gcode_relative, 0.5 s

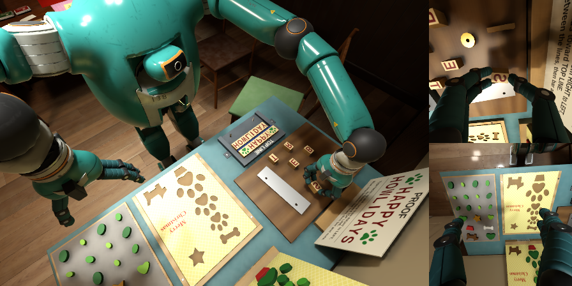R 371 -289 265, 0 0 -100, 0 100 0, 126, tips 0 -75 146, 12 74 147, -12 74 147. L 633 177 66, 0 0 -100, 98 -21 0, 26, tips 0 21 146, 12 -22 147, -12 -22 147. Base. Camera 617 -188 664, -43 32 -85, 63 78 -3

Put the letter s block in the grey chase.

T2 G91 G1 X-53.5 Y17.2 Z18.2 A-0.8 B-2.9 C2.6 S11.0
